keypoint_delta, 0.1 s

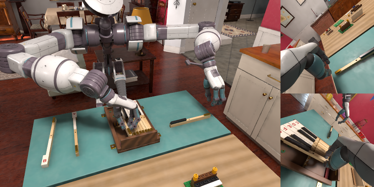R -54 574 633, 5 98 -17, 96 -1 27, 7, tips 21 43 154, 31 69 155, 5 72 155. L 370 538 783, 11 99 -2, -33 6 94, 20, tips 21 -38 153, 30 -79 155, 6 -78 154. Base. Camera 651, 1 54 84, 100 -1 0

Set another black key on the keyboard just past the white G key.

R498509503510498497496498492t501521493i499485494m501494498 L500500500498500505501499496t500500500i500500500m500499500 B500500500
